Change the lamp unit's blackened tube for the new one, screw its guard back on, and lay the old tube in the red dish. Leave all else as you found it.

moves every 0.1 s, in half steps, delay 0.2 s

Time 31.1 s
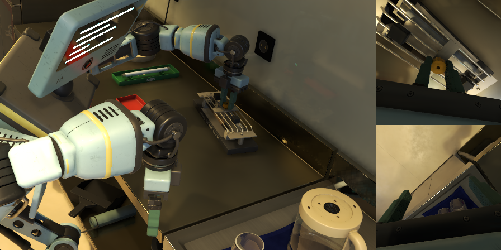C532 R501667434501600500498500600110e436618392 L552697608500600500580500440026e478650628

L499500498500390500500e499492498
L499500498500390500500
L499500498500396500500
L499500498500436500500
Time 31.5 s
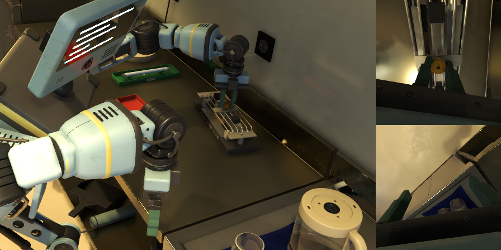C532 R501667434501600500498500600110e436618392 L552697608500600500598500520026e478648628

L501500497500478500500
hold
hold
L499500498500544500512
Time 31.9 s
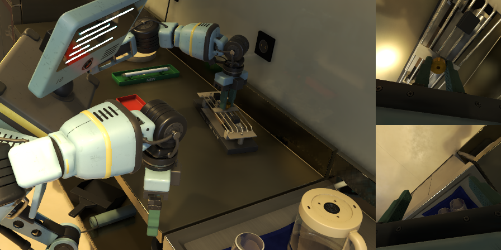C532 R501667434501600500498500600110e436618392 L552697608500600500576500564026e478648628

L499500498500586500500e502498499
L500500500500602500500
L501500502500602500500
L501502502500600500500
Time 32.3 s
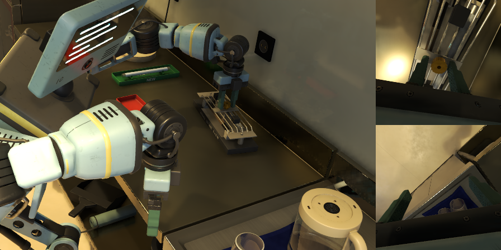C532 R501667434501600500498500600110e436618392 L552697608500600500593500538038e478648628

L500500500500600500500
L500500500500602500500
L500500500500602500500
L500500500500600500500
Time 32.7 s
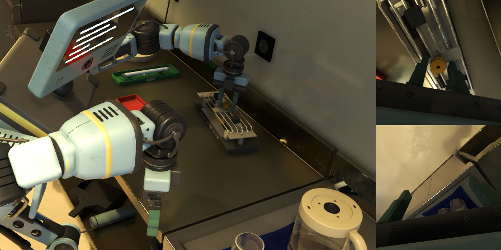C532 R501667434501600500498500600110e436618392 L552697608500600500589500454038e478650629

L500500500500600500500
L500500500500602500500e502500499
L500500500500602500500
L500500500500600500500
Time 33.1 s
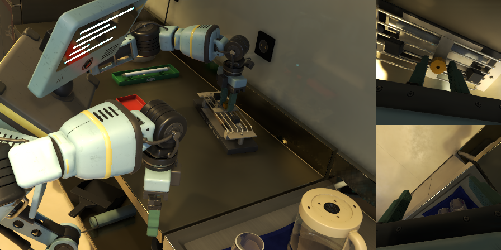C532 R501667434501600500498500600110e436618392 L552697608500600500541500409038e478651629

L500502500500600500500
L500500500500600500500
L500500500500600500500
L500500500500602500500e500500500
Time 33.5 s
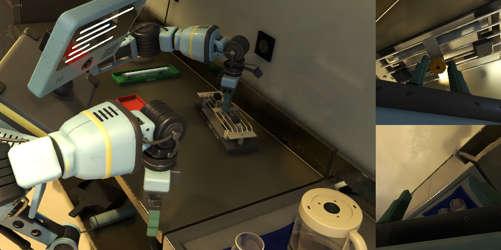C532 R501667434501600500498500600110e436618392 L552697608500600500457500410038e479652629

L500500500500586500481
L500498500500514500500
L500498500500436500500
L500498500500400500500
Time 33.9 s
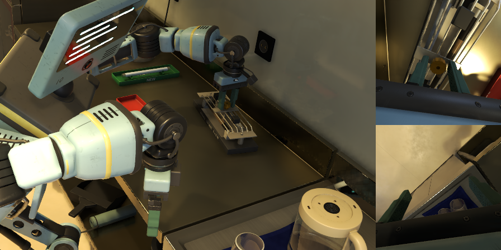C532 R501667434501600500498500600110e436619392 L552697608500600500412500453028e479653629

L500498500500394500500
L500496500500394500500e497486497
L500496500500396500500
L499496498500396500504
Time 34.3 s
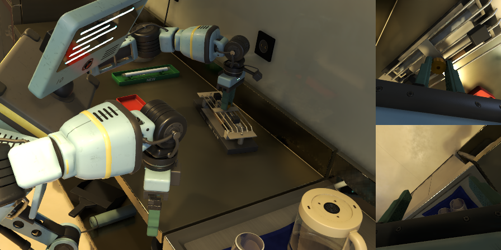C532 R501667434501600500498500600110e436619392 L552697608500600500456500410026e479652629

L499494498500394500500
L500496500500392500500
L500498500500394500500
L498500501500394500500
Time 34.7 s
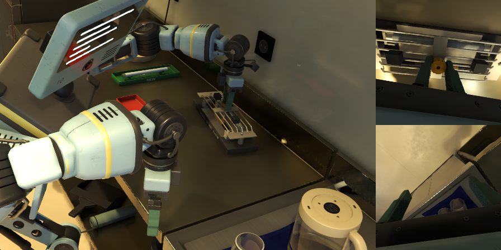C532 R501667434501600500498500600110e436619392 L552696608500600500543500410026e478650628

L498500501500402500500
L500500500500440500500
L500500500501480502500
hold
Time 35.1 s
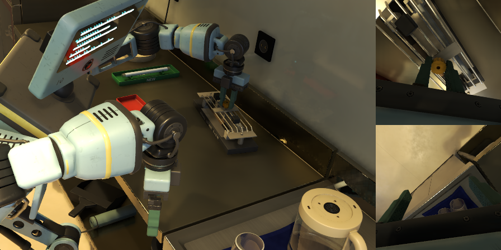C532 R501667434501600500498500600110e436619392 L552696608500600500590500457026e478650629

L500500500500500500500
L500498500
L500484500500502500500
L497472499500508500500e496480495
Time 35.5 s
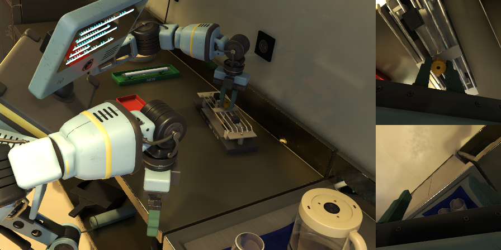C532 R501667434501600500498500600110e436619392 L552696608500600500594500466026e478650628

L477468493500522500500
L454476486500540500500
L432498481500560500500
L417520478498576501500
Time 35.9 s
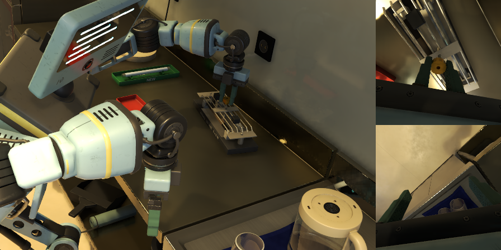C532 R501667434501600500498500600110e436619392 L548691607500600500589500454026e475646631

L417538478498584501500
L426554479498586501500
L443572482499584503500
L465580490501576502500e487530519
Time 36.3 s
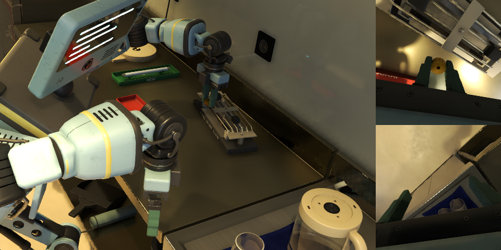C532 R500667434501600500498500600110e436619392 L531696602500600500549500413026e465651643

L482570495500552500500e491522513
L493552499500528500500
L498536501500512500500
L500522500
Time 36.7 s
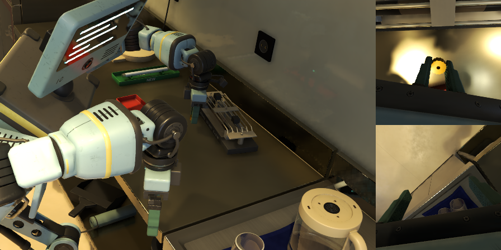C532 R501667434501600500498500600110e436618392 L525710600500600500506500400026e463655645

hold
L500502500500500500500
hold
hold
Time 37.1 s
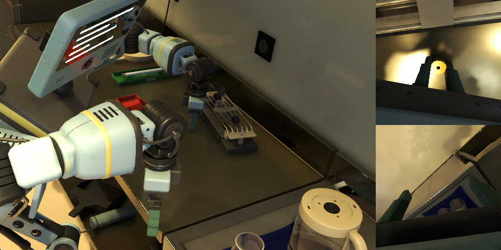C532 R501667434501600500498500600110e436618392 L524716600500600500500500400026e463658646

L502500499500500500517
hold
hold
hold
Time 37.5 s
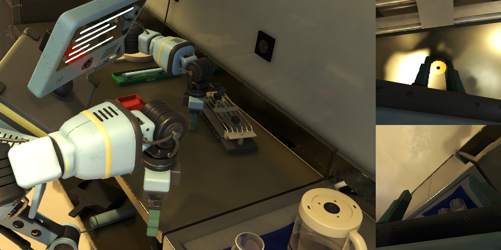C532 R501667434501600500498500600110e436618392 L525716600500600500500500400034e463658646

L500488500500504500500
L500464500500510500500
L503436501500528500500
L505414502500556500500
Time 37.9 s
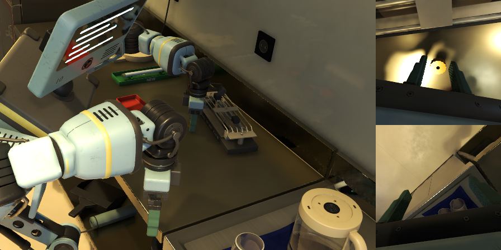C532 R501667434501600500498500600110e436618392 L525715600500600500499500400043e463657646

L515406504500574500540e507468486
L528410507500578500540e514466478
L543434511500576500540e524474471
L561462518500574500540e536484464
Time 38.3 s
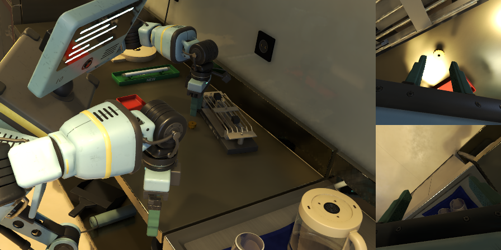C532 R501667434501600500498500600110e436619392 L527695601500600500456500410059e465650643

L574492523501570502529
L583512523500570500500
L578520521500556500500
L558518517501530497500
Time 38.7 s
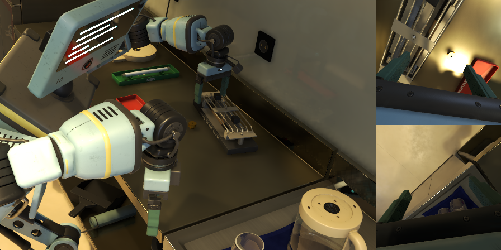C532 R501667434501600500498500600110e436618392 L541688605499600500415499447110e474649633

L534512511501512497500
L513504505
hold
hold
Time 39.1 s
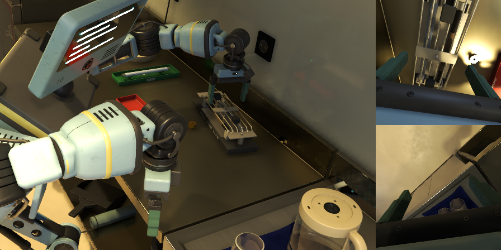C532 R501667434501600500498500600110e436618392 L551691608500600500406500465110e479651628

L500520500
L501540502
L501546502
L500538500
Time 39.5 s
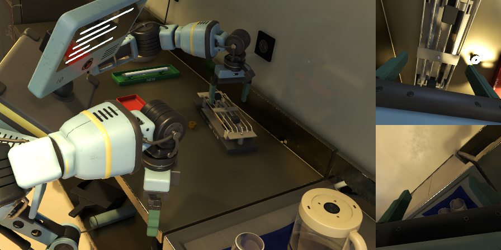C532 R501667434501600500498500600110e436618392 L552693608500600500406500466110e479651628

L499526498
L500514500
hold
hold
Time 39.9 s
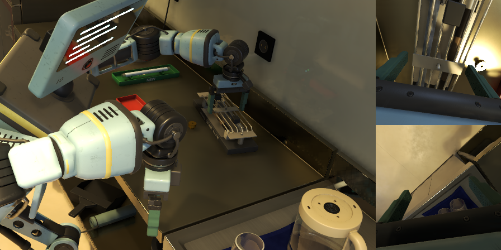C532 R501667434501600500498500600110e436618392 L552701608500600500406500466110e479655630

L500500500500500500473
hold
hold
hold
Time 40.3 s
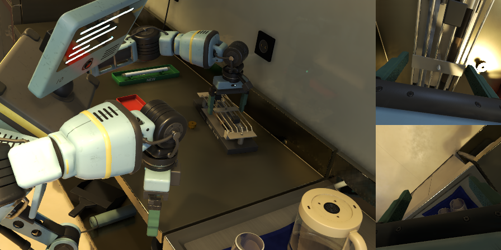C532 R501667434501600500498500600110e436618392 L552702608500600500406500465100e479655630

L500498500
L500484500
L499466498
L499448494
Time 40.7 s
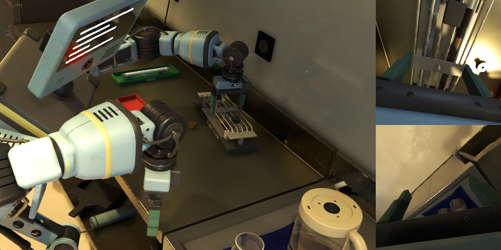C532 R501667434501600500498500600110e436618392 L552702608500600500406500465092e479655630

L497440484
L489452452
L482474422e505476482
L478492404
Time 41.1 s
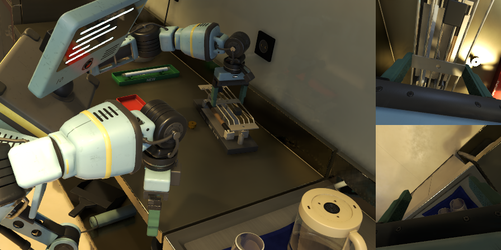C532 R501667434501600500498500600110e436618392 L552692607500600500406500466092e479651628

L478502400
L477508398
L476510399
L476508399
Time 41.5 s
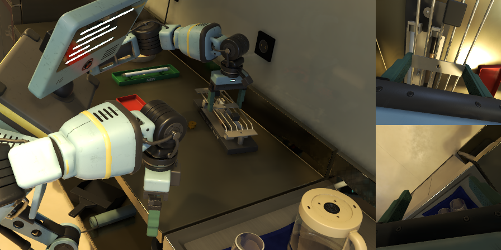C532 R501667434501600500498500600110e436618392 L547689585500600501406501465092e482648622

L478510400
L479526406e520498458
L481546416
L487568438
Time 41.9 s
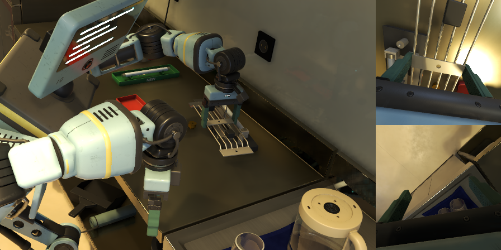C532 R501667434501600500498500600110e436618392 L542691565500600501406501465092e485648615

L491582460
L494576478
L498558492
L499538498
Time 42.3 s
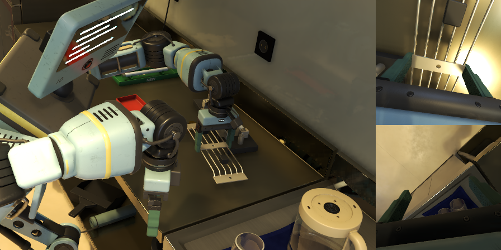C532 R501667434501600500498500600110e436618392 L539705551500600501406500465092e490652609

L498522501
L500508500
hold
hold
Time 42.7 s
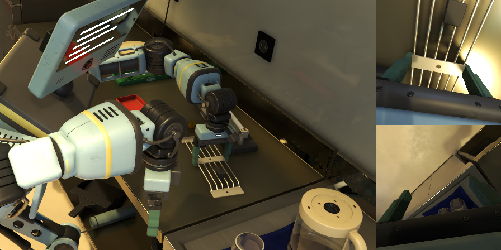C532 R501667434501600500498500600110e436618392 L539715550500600500406500466092e490657609

L500502500500500500516
hold
hold
hold
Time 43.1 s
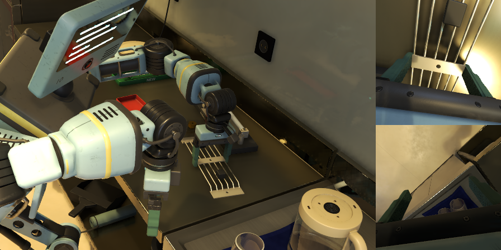C532 R501667434501600500498500600110e436618392 L539715550500600500406500465096e491657609

L501484502
L501456502
L503434512
L507428534
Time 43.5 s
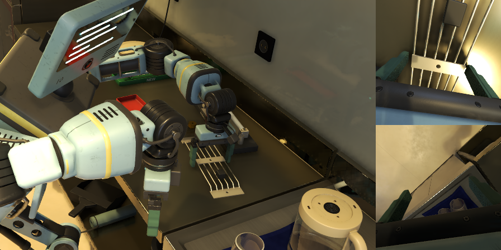C532 R501667434501600500498500600110e436618392 L539713550500600500406500465108e490655609

L516440563500500500460e480470529
L521460589500500500460
L525474603500500500460
L525482607500500500460
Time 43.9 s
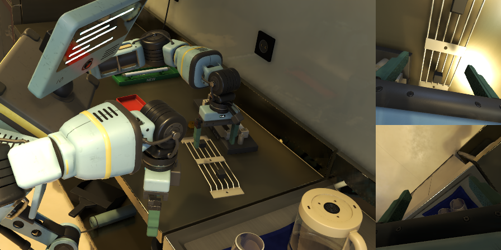C532 R501667434501600500498500600110e436619392 L541699560501600500406501466097e486650615

L525488607500500500460
L525494607502500499463
L522502591
L516512563
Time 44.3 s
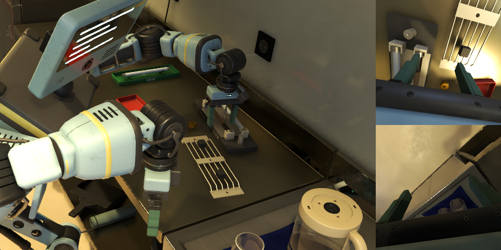C532 R501667434501600500498500600110e436619392 L547695583500600500406500466068e481651624

L510514535
L504508514
hold
hold
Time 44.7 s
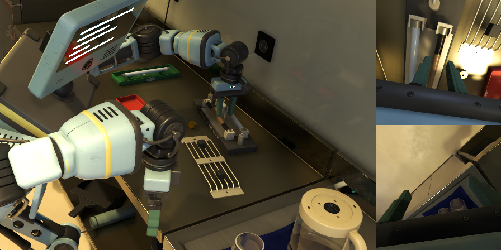C532 R501667434501600500498500600110e436619392 L550697595501600500406501466031e480653627

L500520500e501504502
L500538500499500503500e501510502
L500542500
L501536497500500500500
